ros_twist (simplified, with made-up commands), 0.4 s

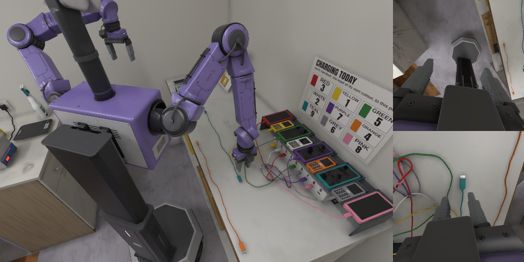R 200 -457 93, 0 0 -100, -69 72 0, 36. L 387 172 487, 0 0 -100, 0 -100 0, 94. Base. Camera -364 -493 828, 68 30 -67, 33 -94 -9

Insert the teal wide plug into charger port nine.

right_twist: {linear: {x: -0.007, y: 0.011, z: -0.054}, angular: {x: 0.00, y: 0.01, z: -0.29}}
right_gripper: {position: 0.036}
left_twist: {linear: {x: 0.000, y: 0.000, z: 0.000}, angular: {x: 0.00, y: 0.00, z: 0.00}}
left_gripper: {position: 0.094}
cmd_vel: {linear: {x: 0.000, y: 0.000}, angular: {z: 0.000}}
